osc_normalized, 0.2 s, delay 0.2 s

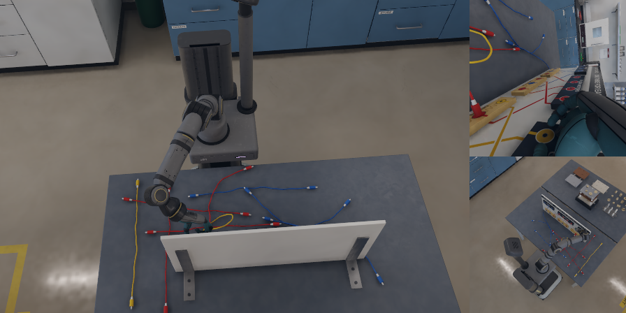R 608 -47 236, 55 6 -83, -13 99 -1, 17, tips 14 18 89, 14 59 92, 5 37 63. Base. Camera 1160 81 1574, -54 0 -84, 6 100 -3

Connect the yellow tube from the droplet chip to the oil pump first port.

[-0.028, -0.001, 0.047, 0.000, 0.000, 0.000, 0.60, 0.008, 0.007, 0.015, 0.000, 0.000, 0.000, 0.000, 0.000, 0.000, 0.000, 0.000, 0.000]
